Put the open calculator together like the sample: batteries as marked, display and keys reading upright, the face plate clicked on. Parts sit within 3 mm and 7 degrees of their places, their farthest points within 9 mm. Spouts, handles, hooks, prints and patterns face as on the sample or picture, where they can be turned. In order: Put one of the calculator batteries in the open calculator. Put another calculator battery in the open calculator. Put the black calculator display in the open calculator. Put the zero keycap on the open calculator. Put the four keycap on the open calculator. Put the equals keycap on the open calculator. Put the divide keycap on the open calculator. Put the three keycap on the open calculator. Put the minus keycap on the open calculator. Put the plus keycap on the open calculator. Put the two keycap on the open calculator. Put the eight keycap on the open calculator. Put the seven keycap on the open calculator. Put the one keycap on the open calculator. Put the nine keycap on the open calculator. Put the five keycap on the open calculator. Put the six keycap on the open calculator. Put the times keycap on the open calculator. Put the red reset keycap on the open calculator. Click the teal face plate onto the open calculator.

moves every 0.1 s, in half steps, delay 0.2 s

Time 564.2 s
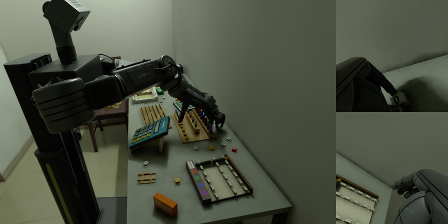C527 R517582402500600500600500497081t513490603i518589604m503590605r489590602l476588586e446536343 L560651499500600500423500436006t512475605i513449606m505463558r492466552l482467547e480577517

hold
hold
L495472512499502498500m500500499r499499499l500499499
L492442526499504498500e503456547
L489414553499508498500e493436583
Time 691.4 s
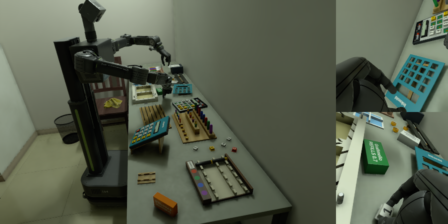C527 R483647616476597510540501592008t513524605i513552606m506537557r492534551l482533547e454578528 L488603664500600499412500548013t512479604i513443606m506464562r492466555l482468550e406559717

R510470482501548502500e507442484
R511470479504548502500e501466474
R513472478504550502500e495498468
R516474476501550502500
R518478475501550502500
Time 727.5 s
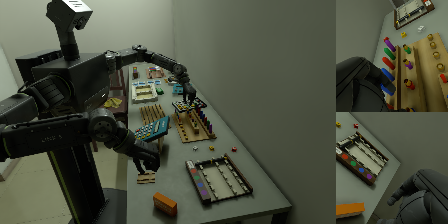C527 R479602366500600500598500518014t513521605i513558606m506536562r492533555l482533550e385555340 L520627526495600492434503575017t513482604i513440605m505464562r492466556l482467550e449563588

L499498417502450499500e541500478
L499496417502450499500
L499498417502448499500
L502498417501448497500
L502498417501448497500
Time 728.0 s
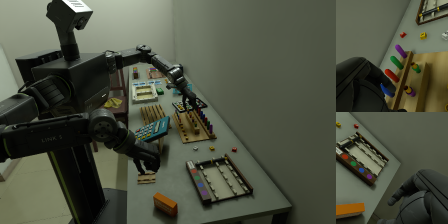C527 R480602366500600500598500518014t513521605i513558606m506536562r492533555l482533550e385555340 L520627510498600493413502550017t513482604i513440605m505464562r492466556l482467550e458563583

L502498417501448497500
L500502418502448499500
L499506417502450499500e580518411
L498512418503450501500e580512399
L499516419503450501500e577502387
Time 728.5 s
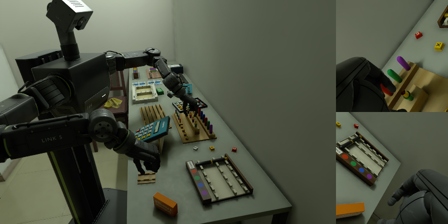C527 R480602366500600500598500518014t513521605i513558606m506536562r492533555l482533550e385555340 L521628490501600494401502511017t513482604i513440605m505464562r492466556l482467550e474567568

L500522421503450501500e572492378
L500526421503450501500e567470362
L499530424503450501500e560448350
Re502502499 L500530426503450501500e546442342
L500530430503450501500e530450343
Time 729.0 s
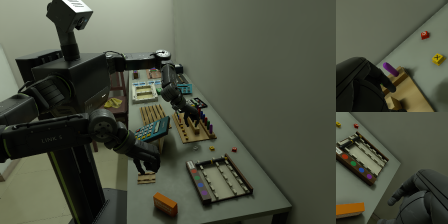C527 R480602366500600500598500518014t513521605i513558606m506536562r492533555l482533550e385555340 L521633475501600497403501478017t513482604i513440605m505464562r492466556l482467550e489563542

L501528432503450501500e515466349
L499528436503450501500e502480359
L500528442501450502500e493494371
L499530452501450502500e486502383
L498530466501450502500e484514403
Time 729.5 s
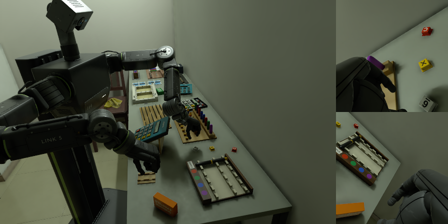C527 R479602366500600500598500518014t513521605i513558606m506536562r492533555l482533550e385556340 L521640460501600500417501444017t513482604i513440605m505464562r492466556l482467550e492556511

L497526479501456502500e484516426
L497518490e490514455
hold
hold
L499498503
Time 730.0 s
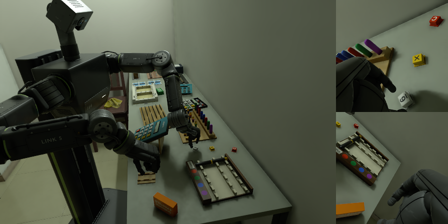C527 R479602366500600500598500518014t513521605i513558606m506536562r492533555l482533550e385556340 L521645455500600500435500424017t513482604i513440605m505464562r492466556l482467550e489558497

hold
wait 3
L500500504
hold
hold
hold
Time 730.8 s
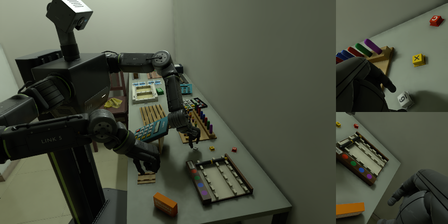C527 R479602366500600500598500518014t513521605i513558606m506536562r492533555l482533550e385556340 L522645455500600500435500424017t513482604i513440605m505464562r492466556l482467550e489558497

L503512510500498500500
L507526517
L506532515
L503530510t500498500i500502500
L500520504t500496500i500504500
L499512503t500496500
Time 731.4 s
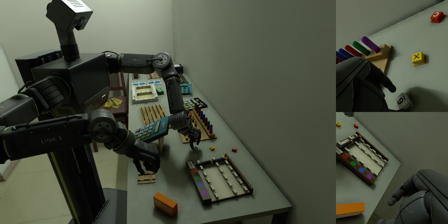C527 R479602366500600500598500518014t513521605i513558606m506536562r492533555l482533550e385556340 L523649457500600501436500423017t513482604i513440605m505464562r492466556l482467550e489561497

Lt500496500i500504500
Lt500496500i500504500
Lt500496500i500504500
Li500505500
Lt500499499i500503499
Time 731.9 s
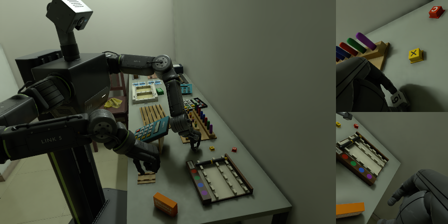C527 R479602366500600500598500518014t513521605i513558606m506536562r492533555l482533550e385556340 L523651457500600500436500423009t513476604i513446606m505464562r492466556l482467550e489563497

Lt500495498i500506498m500500498r500500498l500499499
L499486505500504500500m500500497l501500498
L501460513500512500500t500493499r500500497
L508434530497524499500i501505499m500500497l501500498e510436545
L516418554497534499500m500500497r500500498l500500498e511416573
L521412571497542499500r500500498e506408596
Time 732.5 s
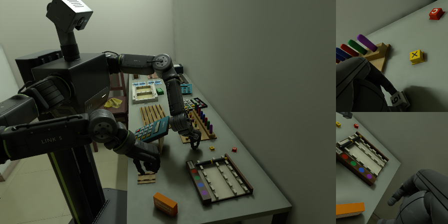C527 R480602366500600500598500518014t513521605i513558606m506536562r492533555l482533550e385556340 L523648458500600501433501426008t513476604i513447605m505464560r492466553l483467548e490558500

L525410581499548498500e498412610
L524410583497550499500i501506498m500499498r500499498l500499499e488418617
L524412583497550499500e480438631
L522416587497548499500e472462645
L521424594497548499500e463496661
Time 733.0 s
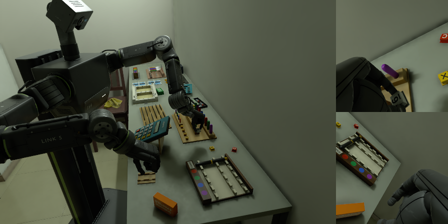C527 R479602366500600500598500518014t513521605i513558606m506536562r492533555l482533550e385556340 L529627474501600498411500455008t513475604i513447605m505463556r492466550l482466546e489539524

L517438604497548499500e450524671
L512454614497548499500e435548673
L507472621497548499500e422562663
L502486625499548498500e412566645
L498494627499550498500e402560628
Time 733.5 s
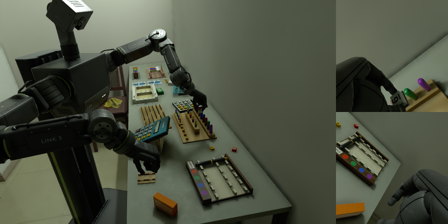C527 R479602366500600500598500518014t513521605i513558606m506536562r492533555l482533550e385556340 L532615493500600496401499485008t513475604i513447605m505463555r492466550l482466545e478543560

L498498627499550498500
L498500627497550499500
L497500625497548499500
L497500625497548499500
L496504623498548501500
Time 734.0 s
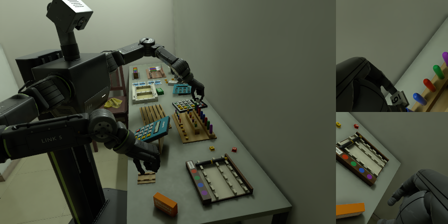C527 R479602366500600500598500518014t513521605i513558606m506536562r492533555l482533550e385556340 L533614522498600494403500525008t513475604i513447605m505463555r492466550l482466545e458554582

L493514621498550501500
L486526618498550501500
L482542611498550501500
L475556603498552501500
L470566595498552501500
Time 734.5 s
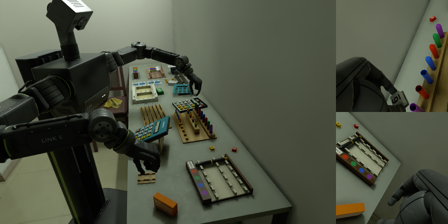C527 R480602366500600500598500518014t513521605i513558606m506536562r492533555l482533550e385556340 L531617546495600493416500554008t513475604i513447605m505463555r492466550l482466545e446559589

L468572591498550501500
L469572586498550501500
L471572580498550501500
L476566565500550500500
L480560549500550500500e558534465
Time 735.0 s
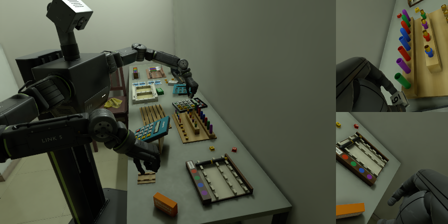C527 R479602366500600500598500518014t513521605i513558606m506536562r492533555l482533550e385556340 L525634568491599494444500583008t513475604i513447605m505463555r492466550l482466545e450562587

L488544530500542500500e548534467
L492526514
hold
hold
hold
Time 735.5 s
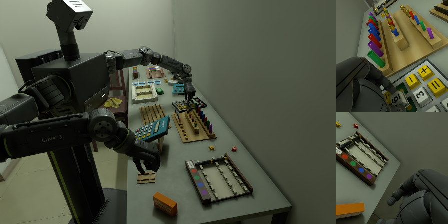C527 R480602366500600500598500518014t513521605i513558606m506536562r492533555l482533550e385556340 L523643575489599496466500594008t513475604i513447605m505463555r492466550l482466545e458567582

Lt502494499i500505499r500499499l500500499
hold
hold
hold
hold
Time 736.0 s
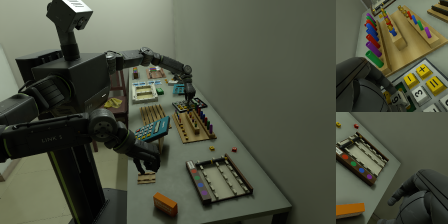C527 R480602366500600500598500518014t513521605i513558606m506536562r492533555l482533550e385556340 L522643575489599496467500594008t514475605i513446605m505463555r492465549l482466545e458567582

L496500498t499495498i501506498
hold
hold
L500498500
hold
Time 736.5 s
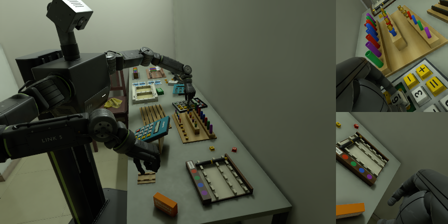C527 R480602366500600500598500518014t513521605i513558606m506536562r492533555l482533550e385556340 L522643574489599496467500594008t513475604i513447605m505463555r492465549l482466545e458567582

L498500501
L496508500500504500500
L494518501500506500500
L496522500
L498522501t500495499i500504499
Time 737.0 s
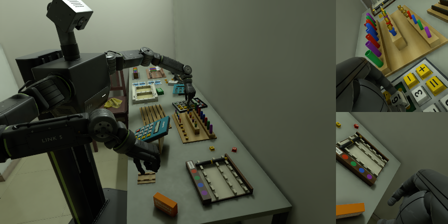C527 R479602366500600500598500518014t513521605i513558606m506536562r492533555l482533550e385556340 L522644575489599496468500595008t513475604i513447605m505463555r492465549l482466545e459568581

L500516500t500498500i500501500
L501510502t500501500i500499500
Lt500501500i500499500
L500500500t500502500i500498500
Li500499500
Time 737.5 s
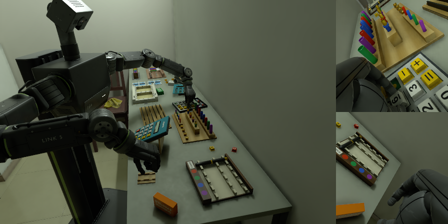C527 R480602366500600500598500518014t513521605i513558606m506536562r492533555l482533550e385556340 L522648575489599497469500595009t513476604i513446605m505463555r492465549l482466545e461570580

Lt500502500
hold
Lt500502500
Lt500502500
L497488499
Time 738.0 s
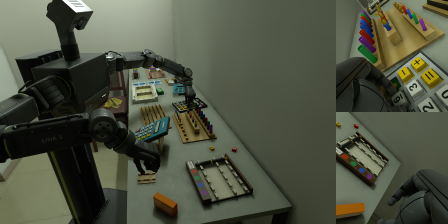C527 R480602366500600500598500518014t513521605i513558606m506536562r492533555l482533550e385556340 L522648575489599497469500595011t513477604i513444605m505463555r492465549l482466545e461570580

L497478502t500502500
L491468505503498489500
L486466511508496479500i500499500m500501503r500500502l500500501
L485472509507496477500m500501504
Li500499500m500499503l501502503
